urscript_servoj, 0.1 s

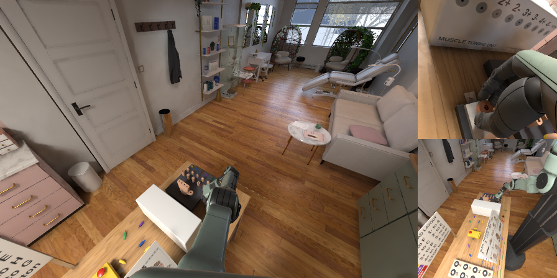R joints 102 51 11 33 -82 -127, 59 -563 895, 0 0 -100, 97 24 0, 19, tips 19 36 149, 30 73 149, 8 74 150, -14 52 67. Torso joints 827. Base. Head -86 40. Camera 36 -87 1817, 5 -76 -65, -100 -7 0
servoj([1.7884, 0.8938, 0.1917, 0.5739, -1.4303, -2.2148])
rq_move(213)
set_thumb([0.019, 0.036, 0.149])
set_index([0.030, 0.073, 0.149])
set_middle([0.008, 0.074, 0.150])
set_ring([-0.014, 0.052, 0.067])
set_torso([0.827])
set_base([0.000, 0.000, 0.0000])
set_head([-1.5007, 0.7006])

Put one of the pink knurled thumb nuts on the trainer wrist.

servoj([1.7914, 0.8313, 0.3268, 0.5739, -1.4846, -2.1639])
rq_move(246)
set_thumb([0.021, 0.051, 0.144])
set_index([0.029, 0.066, 0.147])
set_middle([0.008, 0.067, 0.147])
set_head([-1.4993, 0.7011])
